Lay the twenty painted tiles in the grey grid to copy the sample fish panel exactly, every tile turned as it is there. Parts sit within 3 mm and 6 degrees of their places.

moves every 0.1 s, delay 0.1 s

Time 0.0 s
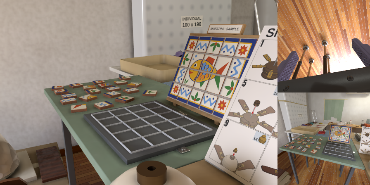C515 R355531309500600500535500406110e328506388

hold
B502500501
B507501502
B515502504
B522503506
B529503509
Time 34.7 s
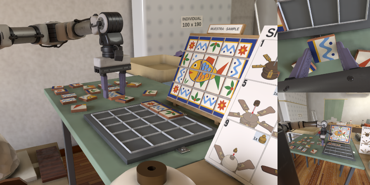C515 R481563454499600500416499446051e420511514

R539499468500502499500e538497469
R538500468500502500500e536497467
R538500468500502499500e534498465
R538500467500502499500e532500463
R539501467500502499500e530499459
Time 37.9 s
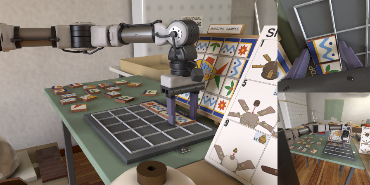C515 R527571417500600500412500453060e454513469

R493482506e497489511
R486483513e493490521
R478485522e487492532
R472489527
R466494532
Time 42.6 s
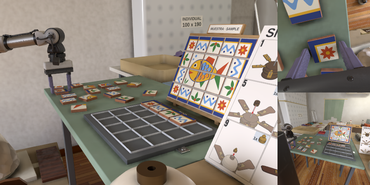C515 R413573518500600499411499454052e324523518

hold
R500499500
R500493500500500500494
R501485499
R506481493
R513482487e515488509
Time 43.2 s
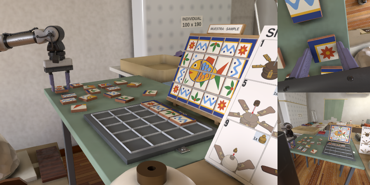C515 R414569517500600499411499454051e326521519

R522485479e525490513
R528489472e536493515
R534493467e542494517
R537496464e548495516
R538498462e553497513
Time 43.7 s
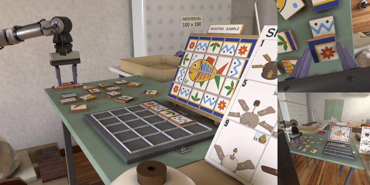C515 R428563504499600499411499454051e346517527

R538499462e555497509
R538501462e557498505
R538501463e557496501
R538500463
R538499462
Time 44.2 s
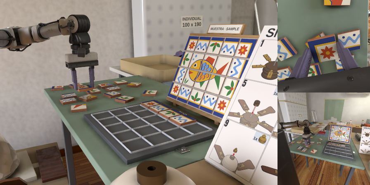C515 R450563484499600500411499454051e377514530

R538500462
R538500463
R538500463e551495483
R538499462e549494480
R538499462e548496476
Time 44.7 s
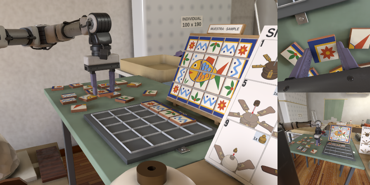C515 R471563463499600500411499454051e408513521

R538500462500499499500e547497472
R538500463e543498470
R538499463e541497468
R538499462e539496464
R538501462e537498462
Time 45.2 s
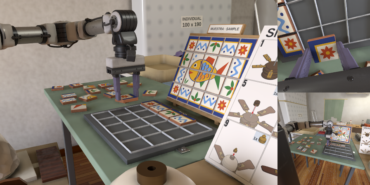C515 R493563443499600500412499453051e432512504

R538499463
R537500463
R538501463
R539501463e527497453
R539502463e524496449
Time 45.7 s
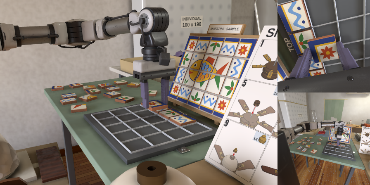C515 R514563423499600500412499453051e449511480

R537502464e520498447
R533503469e516499450
R527502475e511499457
R520502483
R513502489
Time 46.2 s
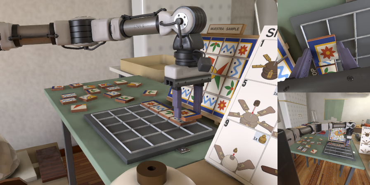C515 R531564406499600500412499453051e458510455

R507501495
hold
hold
hold
R500505501
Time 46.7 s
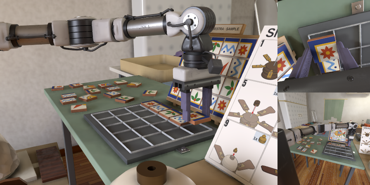C515 R534564404500600500412500453051e458510452

R500510501
R500512501
R500511501
R500509500
R500506500
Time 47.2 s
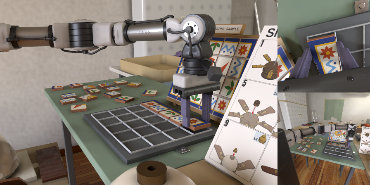C515 R534569405500600500412500453051e458513452

R500503500
R500501500500500501510
R500500500500500501509
hold
hold
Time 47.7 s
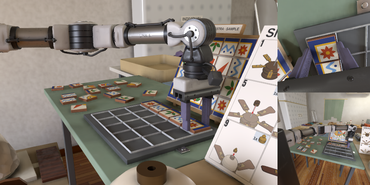C515 R534570405499600500412499453058e458513452

hold
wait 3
R500493500
R500486501500499500500
R496482508500496500500e499489512
R491483517500492500500e495490526
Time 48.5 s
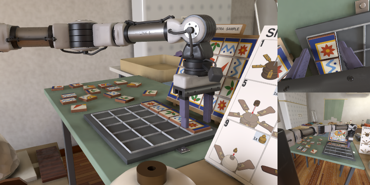C515 R534567405499600500412499452060e458511454

R485485529500487500500e492494539
R481489537500484500500e488496547
R477494544500483500500e484498551
R475496548500482501500e480500552
R474499550500482501500e477503550
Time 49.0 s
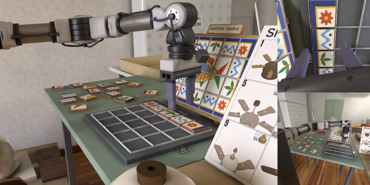C515 R524561423500600500428500431060e450509479

R474499549500482501500e474502547
R473502549500482501500e472504544
R475500550500482501500e470502541
R475499550500483500500e467500539
R474499549500483500500e466501536
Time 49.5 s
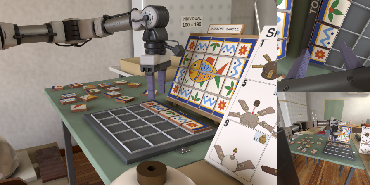C515 R509560450500600500456500410060e433510503

R474500549500482501500e465502533
R474500549500482501500e464502530
R474500549500483501500e463502527
R475500549501483500500e462501525
R475500549501483500500e461501522
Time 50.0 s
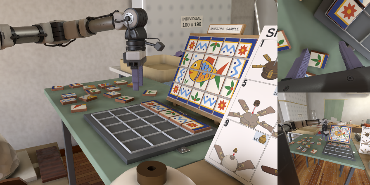C515 R494560477500600499487499401060e413511519

R474501550500482501500e463500519
R474502550500482501500
R474503549500483500500
R475505549500483500500
R475507548500482501500e467503509
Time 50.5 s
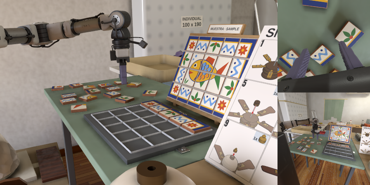C515 R479561503500600500520500402060e391513527

R478508542501483501500e470500507
R482508534501485500500e475501505
R488506525500488500500
R492504516500492500500
R496502507
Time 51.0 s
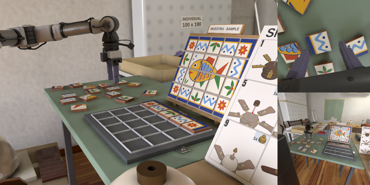C515 R469565522500600500547500411060e380514529

hold
hold
R501507500500500500500
R501514500
R500516500
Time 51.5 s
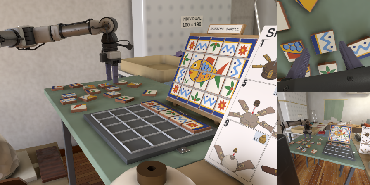C515 R468567523500600500548500412060e379516529

R500514500
R500511500
R500508500
R500504500
R500502500
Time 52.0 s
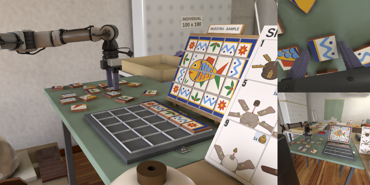C515 R468573523500600500548500412060e379519529

R500501500500500500487
hold
hold
hold
hold
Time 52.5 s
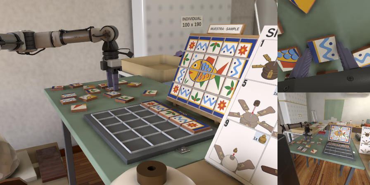C515 R468574523500600500548500412051e379519529

hold
R500498499500500500494
R500492499
R500485498
R501481491e504489500
R503481482e505487500
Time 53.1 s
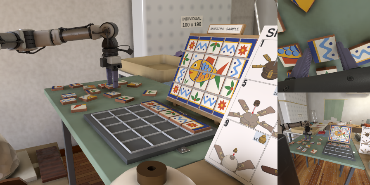C515 R469568521500600500548500412051e380517529

R505485471
R506489462
R507492454
R507496449e520497496
R508499447e525496494
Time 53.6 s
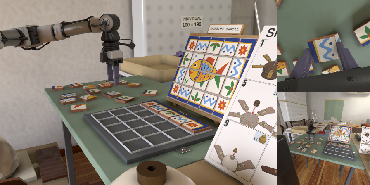C515 R472563500500600500548500412051e388513528

R508500448
R508499448499501500500
R508499447
R508501447e532499487
R508502448e534496484
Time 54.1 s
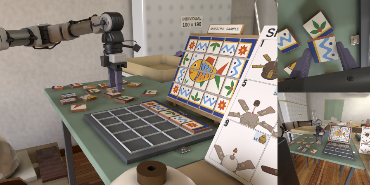C515 R478563471500600500547500412051e405513522

R508501448
R508502449
R507502455
R505502463
R503501474
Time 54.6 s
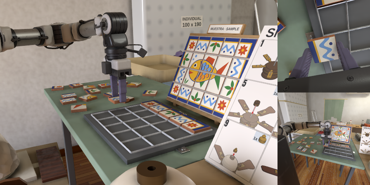C515 R482564446500600500547500412051e423513512

R503501484
R502501492
hold
hold
hold
R500505500500501500500
